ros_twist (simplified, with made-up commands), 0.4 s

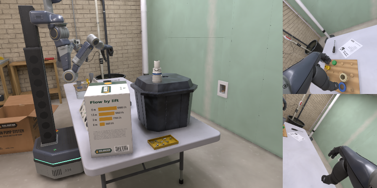R 419 -138 936, 30 29 -91, 66 63 42, 67, tips 15 6 125, 24 88 125, 7 87 125, -10 40 66, -21 39 59. L 295 598 840, 0 -1 -100, -77 -64 0, 74, tips 15 -2 125, 23 -91 126, 7 -91 125, -10 -41 66, -21 -40 59. Base. Camera 76 -1790 1107, 33 90 -28, 93 -36 -4

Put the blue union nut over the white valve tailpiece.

right_twist: {linear: {x: -0.001, y: 0.000, z: 0.000}, angular: {x: 0.00, y: 0.00, z: 0.00}}
right_gripper: {position: 0.067}
right_thumb: {thumb_x: 0.000, thumb_y: 0.000, thumb_z: 0.000}
right_index: {index_x: 0.000, index_y: 0.000, index_z: 0.000}
right_middle: {middle_x: 0.000, middle_y: 0.000, middle_z: 0.000}
right_ring: {ring_x: 0.000, ring_y: 0.000, ring_z: 0.000}
right_little: {little_x: 0.000, little_y: 0.000, little_z: 0.000}
left_twist: {linear: {x: -0.001, y: 0.000, z: 0.000}, angular: {x: 0.00, y: 0.00, z: 0.00}}
left_gripper: {position: 0.074}
left_thumb: {thumb_x: 0.000, thumb_y: 0.000, thumb_z: 0.000}
left_index: {index_x: 0.000, index_y: 0.000, index_z: 0.000}
left_middle: {middle_x: 0.000, middle_y: 0.000, middle_z: 0.000}
left_ring: {ring_x: 0.000, ring_y: 0.000, ring_z: 0.000}
left_little: {little_x: 0.000, little_y: 0.000, little_z: 0.000}
cmd_vel: {linear: {x: -0.057, y: 0.099}, angular: {z: 0.236}}
